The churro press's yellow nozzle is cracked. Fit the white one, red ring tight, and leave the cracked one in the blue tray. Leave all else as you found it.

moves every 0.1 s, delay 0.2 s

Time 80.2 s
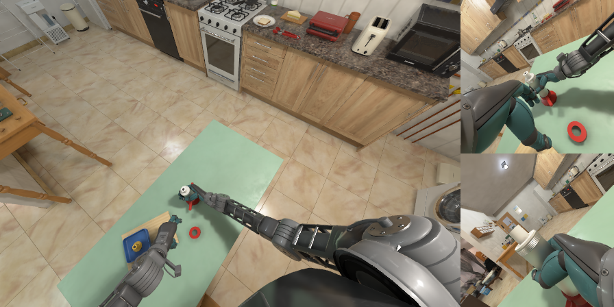C564 R432707290407520468468500595000t515541621i521559621m504549622r488556618e546648243 L441685247500600500500500400072t515497624i524410626m506410625r490460566e389606153

L513542498500509500500
L514549498500510500500
L516552498500511500500
L514550499500510500500
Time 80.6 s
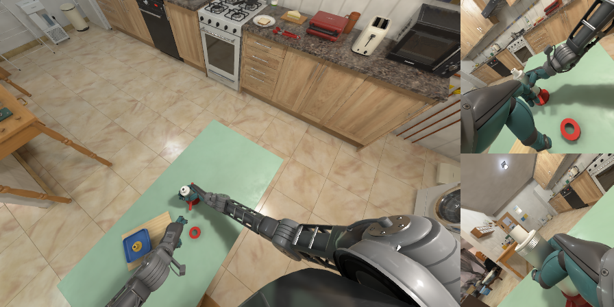C564 R432707290407520468468500595000t515541621i521559621m504549622r488556618e546648243 L445698246500600500490500401072t515497624i524410626m506410625r490460566e391611154

L512541499500508500500
L509530499500506500500
L505516499500504499500
hold
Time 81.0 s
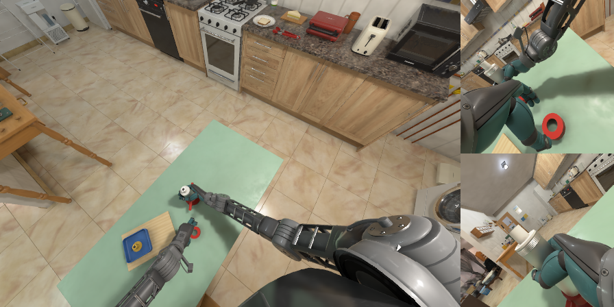C564 R432707290407520468468500595000t515541621i521559621m504549622r488556618e546648243 L451717246500600500477500403072t515497624i524410626m506410625r490460566e397621159

L499500500500500500500
hold
hold
L499510500
L498520501
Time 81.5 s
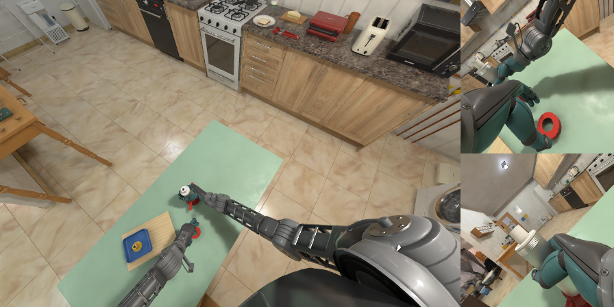C564 R432707290407520468468500595000t515541621i521559621m504549622r488556618e546648243 L451719246500600500474500403072t515497624i524410626m506410625r490460566e399623160

L499523501
L499520501
L499518500
L499515500
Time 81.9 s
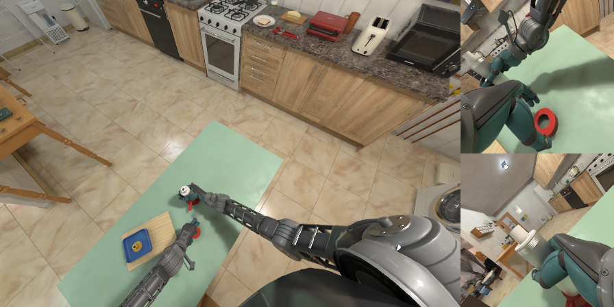C564 R432707290407520468468500595000t515541621i521559621m504549622r488556618e546648243 L451727246500600500474500403072t515497624i524410626m506410625r490460566e401626161

L500509499
L500504499
hold
hold
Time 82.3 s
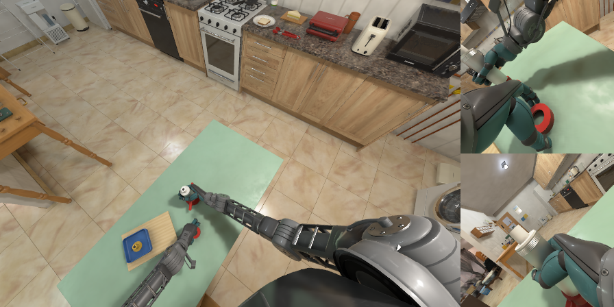C564 R432707290407520468468500595000t515541621i521559621m504549622r488556618e546648243 L451732246500600500474500403072t515497624i524410626m506410625r490460566e404629162

L500500500t500494500i500503500m500505500
hold
Lt499494500i500503500m500505500
Lt499495500i500503500m500505500
Rt501522491i500493498 Lt500495500i500503500m500505500
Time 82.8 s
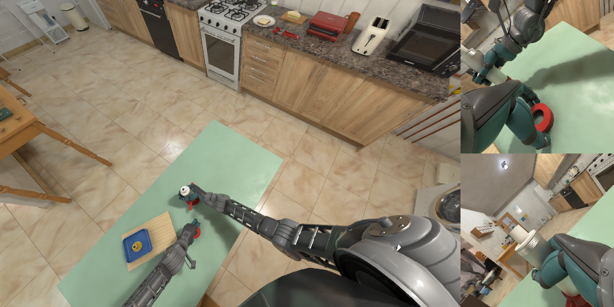C564 R432707290407520468468500595000t515541621i521559621m504549622r488556618e546648243 L451732246500600500474500403064t516492624i524413626m506414625r490460566e404629162

Lt500495500i500504500m500505500
Lt500501500i500504500m500505500
Li500504500m500500499
Li500505500m500499500
hold
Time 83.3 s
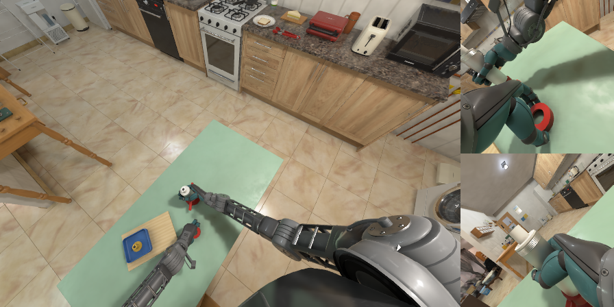C564 R432707290407520468468500595000t515541621i521559621m504549622r488556618e546648243 L451732246500600500474500403056t515489624i524417626m506418626r490460566e404629162

Li500505499
Lt501485499i499506499m500507499r500500499
Lt502469495i498512498m500515497r500500497
Lt504458489i498518497m499519495
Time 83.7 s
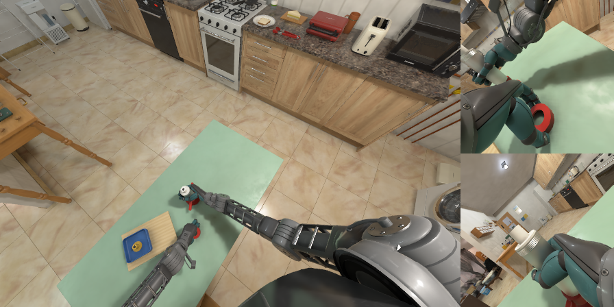C564 R432707290407520468468500595000t515541621i521559621m504549622r488556618e546648243 L451732246500600500474500403057t515491624i524420626m506417626r490460566e404629162

Li498520497r500500497
Lt504459488i498522496m500520494r500500497
Lt503460488i498523495
Lr500500497
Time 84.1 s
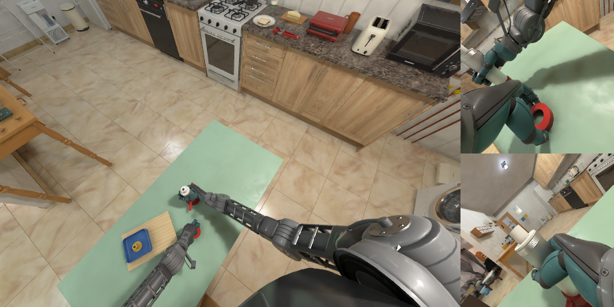C564 R432707290407520468468500595000t515541621i521559621m504549622r488556618e546648243 L451732246500600500474500403051t515486624i524420625m505420625r490460563e404629162

hold
L500498500r500499497
L500486500
L500472501500499500500e486486498
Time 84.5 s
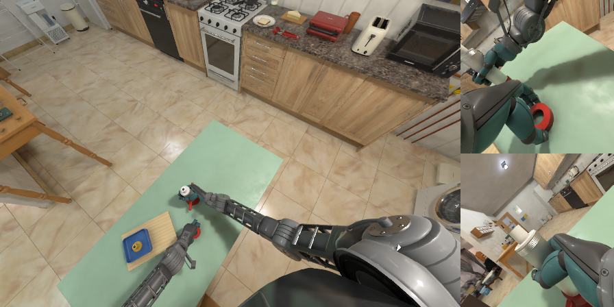C564 R432707290407520468468500595000t515541621i521559621m504549622r488556618e546648243 L451732246500600500474500403051t514486624i525420625m506420625r490460559e404629162

L499464503500494500500t505460488i497522496r500499499
L499462504500488500500
L501464504500484500500
Rt502523490m500496499 L500465506500482500500r500499499
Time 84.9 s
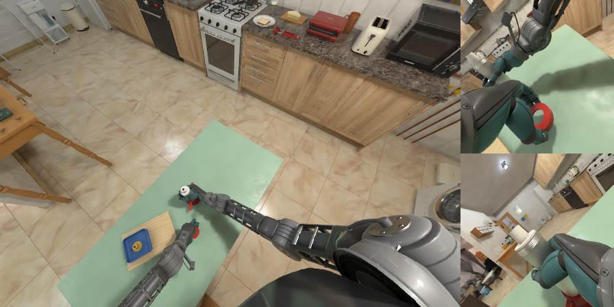C564 R432707290407520468468500595000t515541621i521559621m504549622r488556618e546648243 L450722247500600500478500402051t514486624i525420625m507420625r490459557e400625161

L499465507500481500500
L499465506500481500500
L500466506500482500500
L499466506500482501500e505505502
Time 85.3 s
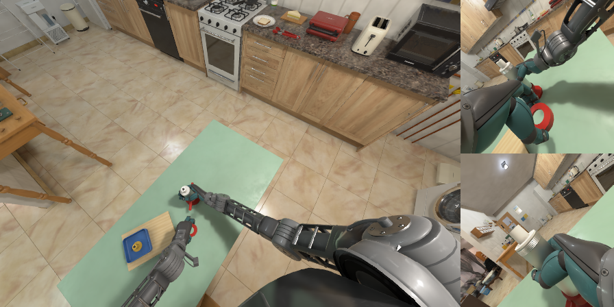C564 R432707290407520468467500595000t516541621i521559621m504549623r488556618e546648243 L450707249501600500503500400051t515486624i525420625m506420625r490457556e401624156

L499466507500481501500e506508505
L500467508500481500500
L500469510500481500500
L499472511500481500500
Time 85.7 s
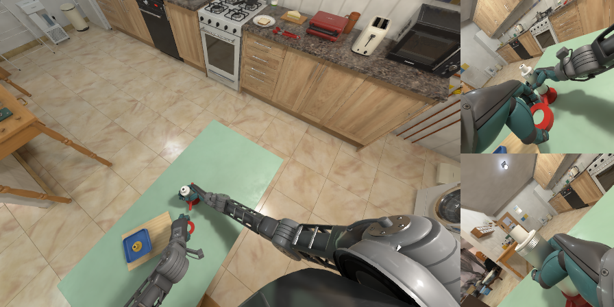C564 R432707290407520468467500595000t516541621i521559621m504549623r488556618e546648243 L449692252500600500530500405051t515486624i525420625m506420625r490457556e403626155

L498477513500481500500
L498480515499481500500
Rm501494497 L498484518499481501500
L497487520500481501500
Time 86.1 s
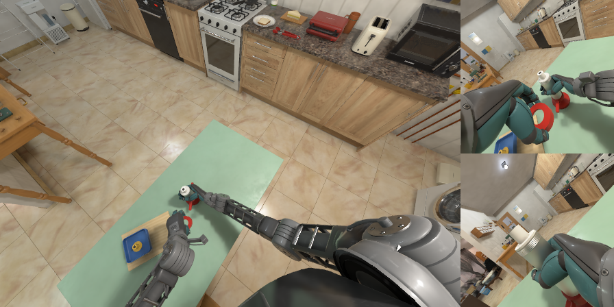C564 R432706290407520468468500595000t516541621i521559621m504549623r488556618e546648243 L449680256501600501555500417051t515486624i525420625m506420625r490457556e409633160

L497491521500482500500e520515529
L496494522500481500500e520513531
L496497524500481500500
L496499526500481500500
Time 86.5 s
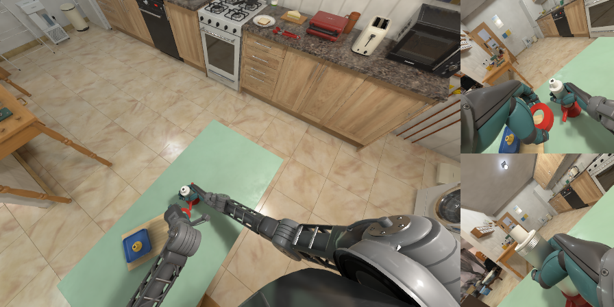C564 R432707290407520468468500595000t516541621i521559621m504549622r488556618e546648243 L447675264501600500576500435051t515486624i525420625m506420625r490457556e419641171

L495500527500481501500
L495499527500481501500
L496500526500482500500
L496500526500482500500
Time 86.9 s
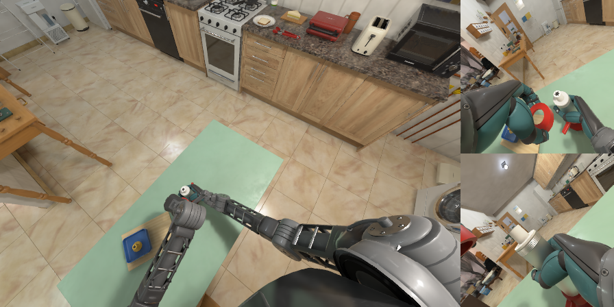C564 R432707290407520468468500595000t516541621i521559621m504549622r488556618e546648243 L445674275500600500591500459051t515486624i525420625m506420625r490457556e428645185

L496500526500481500500
L496500525500482500500
L497505518500487500500
L498510511500492501500
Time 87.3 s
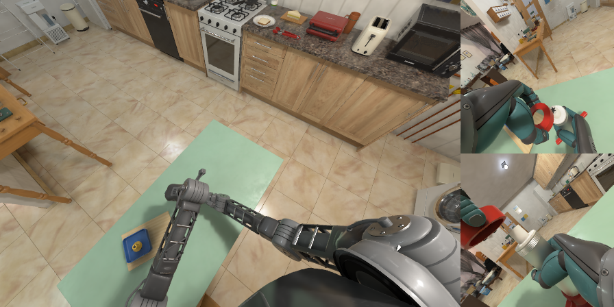C564 R432707290407520468468500595000t516541621i521559621m504549622r488556618e546648243 L443674287501600500599499486051t515486624i525420625m506420625r490457556e438645199

L499516505500496501500
L500517502e500500500
L500512499
hold
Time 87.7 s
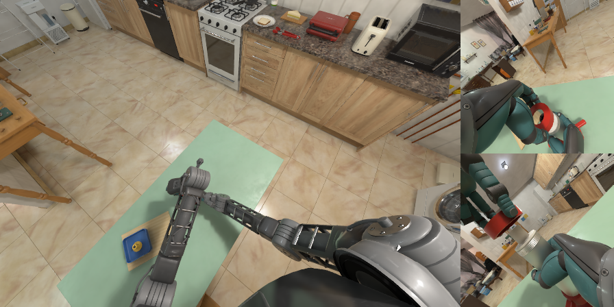C564 R432707290407520468468500595000t516541621i521559621m504549622r488556618e546648243 L442678293500600500600500500051t515486624i525420625m506420625r490457556e443644206

L500501500
hold
hold
hold
L499503501
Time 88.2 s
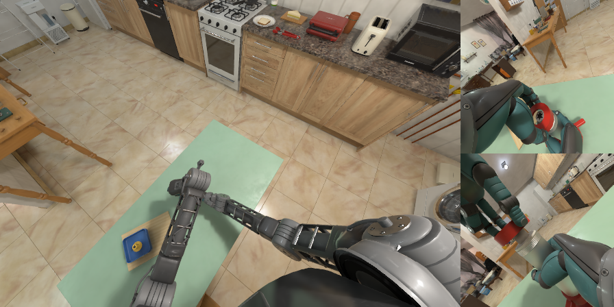C564 R432707290407520468468500595000t516541621i521559621m504549622r488556618e546648243 L442681292500600500600500500051t515486624i525420625m506420625r490457556e442644206

L498506502
L498508502
L499507501
L500505500
hold
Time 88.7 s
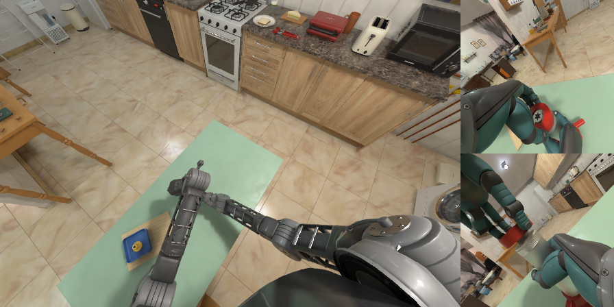C564 R432707290407520468468500595000t516541621i521559621m504549622r488556618e546648243 L442683293500600500600500500051t515486624i525420625m506420625r490457556e442644206

hold
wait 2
L500502499
L501504499
L501506499
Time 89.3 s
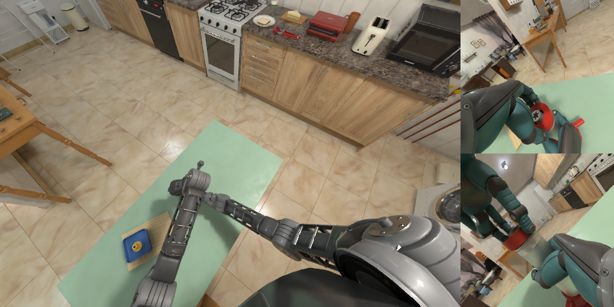C564 R432707290407520468468500595000t516541621i521559621m504549622r488556618e546648243 L442684293500600500600500500051t515486624i525420625m506420625r490457556e443644206

L500506500
hold
hold
Lt505460487i496523495
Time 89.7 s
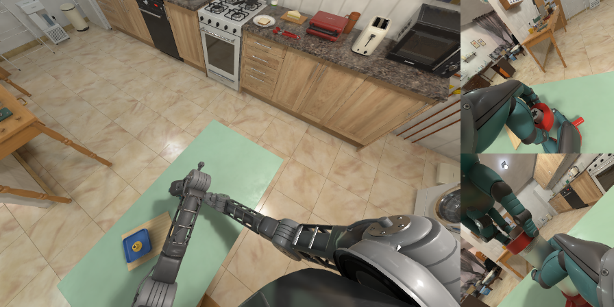C564 R432707290407520468468500595000t516541621i521559621m504549622r488556618e546648243 L442686293500600500600500500051t515486624i525420625m506420625r490457556e443644205

hold
L500501500500503500500
L500501500500521500500
L499500500500541500500e463499472
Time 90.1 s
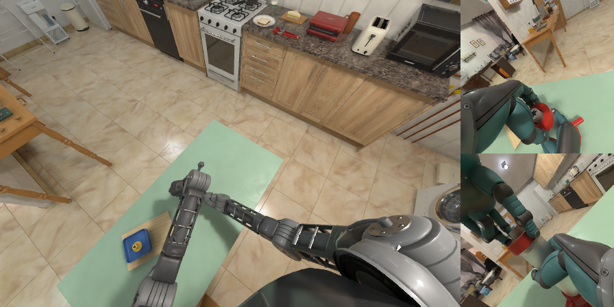C564 R432707290407520468468500595000t516541621i521559621m504549622r488556618e546648243 L442687293500600500600500500051t516486624i524420625m506420625r490457556e443644205

L498500500500551500500
L498500501501553500500
L498500501501553500500t502460488e449483472
L498500501500553499500
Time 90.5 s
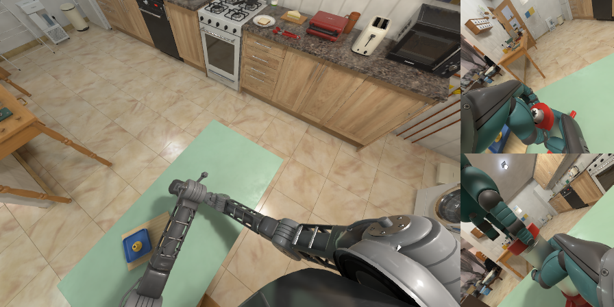C564 R432707291407520468468500595000t516541621i521559621m504549622r488556618e546648243 L442687293500600499588500453051t517486624i523420625m506421625r490457556e431644196

L497499501500553499500
L498499501501553499500
Ri499494499r500498499 L498499502501551499500t501459488e459465501
L498498502500549499500
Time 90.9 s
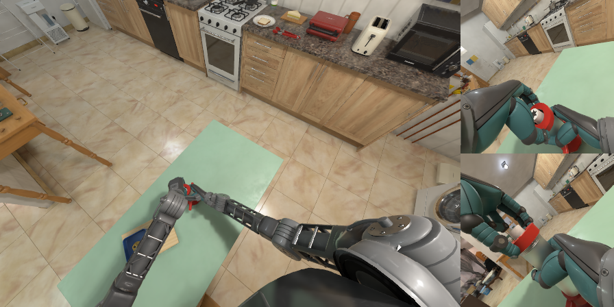C564 R432707290407520468467500595000t516541621i521559621m504549622r488556618e546648243 L442687293500600499530499405051t517487624i523420625m506421625r490457556e411635187

L497498502500545499500
L498498503501542499500t500459488i499523496
L499497503501541499500e488478524
Ri500492498 L499497503500541499500
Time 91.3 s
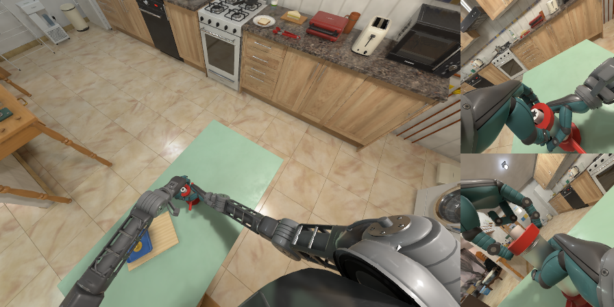C564 R431707290407520468467500595000t516541621i521560622m504549622r488556618e546648243 L442688292499600499460499408051t517487624i523420625m506421625r490457556e396622190

L499497503500541500500
L500497503500544500500
L501497502500549500500
L500497503500552500500
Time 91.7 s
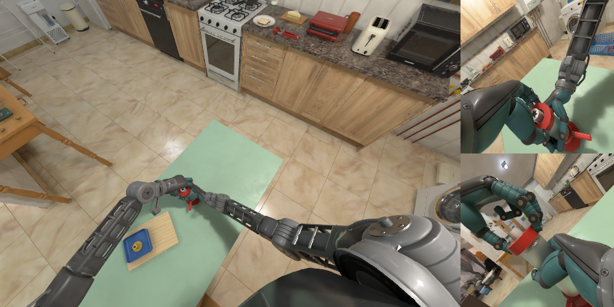C564 R431707290407520468467500595000t516541621i521560622m504549622r488556618e546648243 L442688292500600500416500446051t516487624i525420626m506421625r490457556e394616200

L501497502500553500500
L501497502500554500500t500460488e526487550
L502497502499554501500
L502497502500553501500e530483545
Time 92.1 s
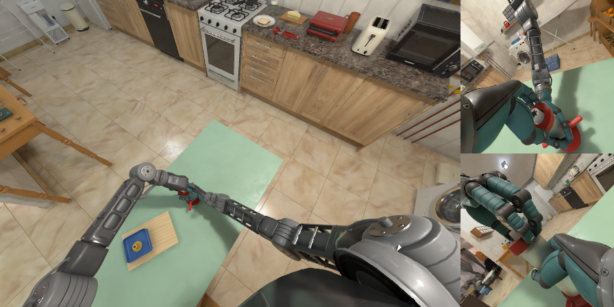C564 R431707290407520468467500595000t516541621i521560622m504549622r488556618e546648243 L442688292500600501401500516051t516486624i525420626m506421625r490457556e402615216

L502497502500553501500
L500496502500540501500
L501496502499520501500
hold
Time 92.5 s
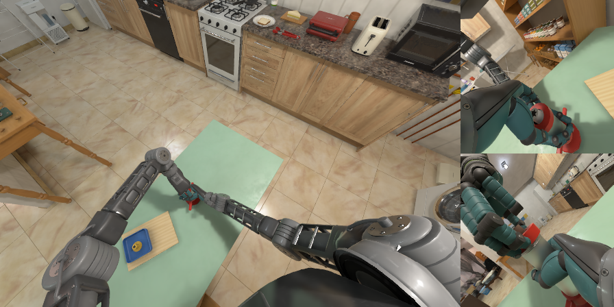C564 R439703291407520468467500595000t516541621i521560622m504549622r488556618e554645243 L449685293500600501440500580051t514486624i525420626m506420625r490457556e421605234

hold
Lt503462490i496521496m500519495
L501497502501499500500t501481497i498510499m500509498
L500497502501497499500t500501500i501500500m499500500
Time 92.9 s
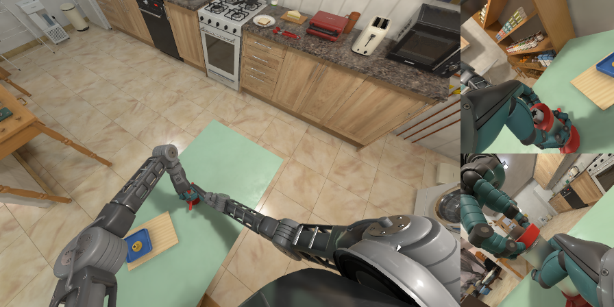C564 R432707291407520468468500595000t516541621i521560622m504549622r488556618e546648243 L442688292500600499455500589051t513486624i525421626m506420625r490457556e417608237

L500496501500494500500t500502500i501498500m500498500
L499497500500489500500t500504500i500496500m500496500
L499498500500474500500t501512500i499490500m500490500r500501503e483503485
Rt500523490i499491497m501495498r500499500 L498500499500457500500t501509500i498490499m500489499r500502506
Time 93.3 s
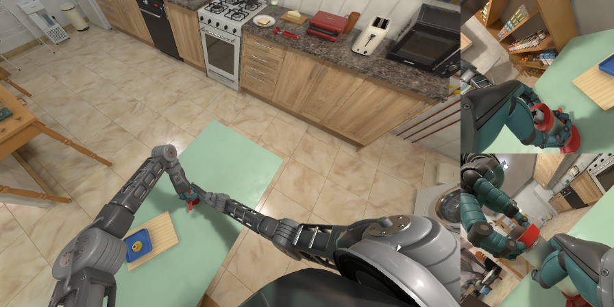C564 R439703291407520468467500594000t516541621i521560622m504549622r488556618e554645244 L449684293500600500451500587055t513488624i526418626m506418626r490457556e424605236

L498500500500449500500t501504500i499496500m500496500r500502507
L499501499500447499500t501498500i499502500m500502500r500501506e469510458
L499501500500447499500r500500504
L498501500500446499500r500500503
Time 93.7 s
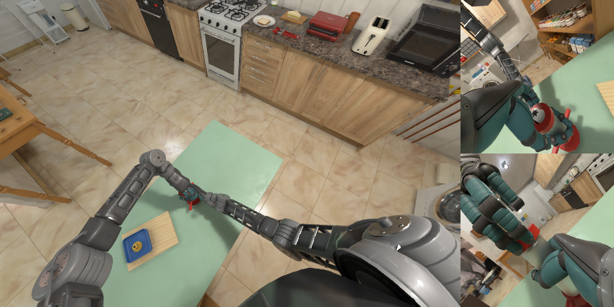C564 R432706290407520468467500595000t516541621i521559621m505549623r487556619e547648243 L441687293499600500414499551074t514497624i524408625m506408625r490459561e407611226

L499501500500447499500
L499500499500449500500e480500460
L500500499501454500500
L500500499501459499500e492503471
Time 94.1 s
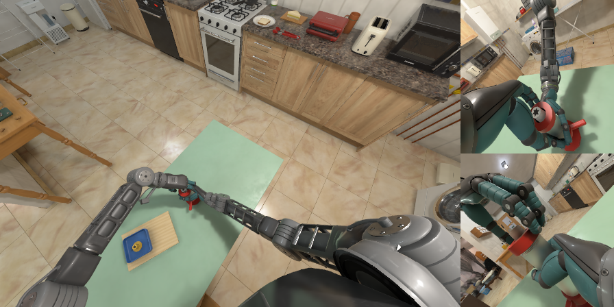C564 R432707290407520468467500595000t516541621i520559621m505549623r487556619e546648243 L441687293500600500403500476069t515495624i524412626m506411626r490460566e396614208

L501501499501462499500
L500501500500462500500
L500501499500462500500
L501501499500461500500
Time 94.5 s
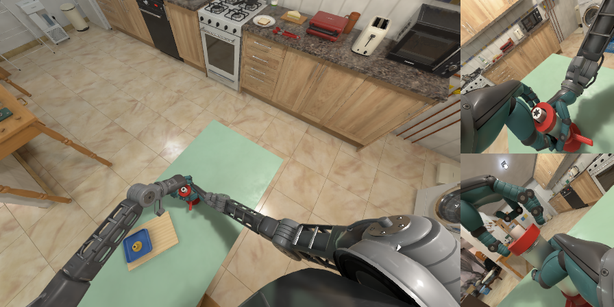C564 R432707290407520468467500595000t516541621i520559621m505549623r487556619e546648243 L442687293500600500435500424069t515495624i524412626m506411626r490460566e392615196

Ri500493498r501497499 L501501499500457500500
L501501500500453501500
L500502500500449501500
L501502499500447501500
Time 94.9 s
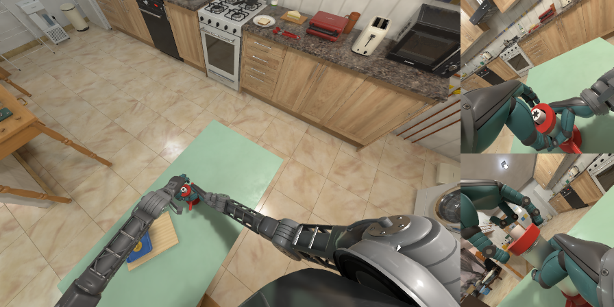C564 R432707290407520468467500595000t516541621i521559621m505549623r488556619e546648243 L442687293501600499487499401069t515495624i524412626m506411626r490460566e397623189

L501501499500447501500
L502501499500447501500
L502501499499446501500
L502501499499451501500e544513530
